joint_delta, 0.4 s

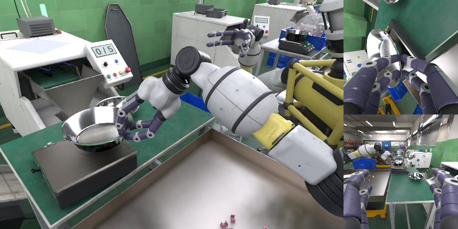R joints 19 54 51 142 103 -74 100, 473 -431 347, 77 64 -7, 64 -77 2, 202, tips 29 -117 235, 29 116 235, -29 116 235, -29 -116 235. L joints 107 27 -81 77 -107 78 -139, 998 185 197, 62 -11 -78, -77 13 -63, 0, tips 30 11 234, 29 -14 235, -29 -13 234, -29 12 234. Torso joints 341. Camera 921 859 680, -10 -84 -53, -100 9 5

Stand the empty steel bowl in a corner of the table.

L503508509602509511539500t500478489i500534483m500532483r500469484
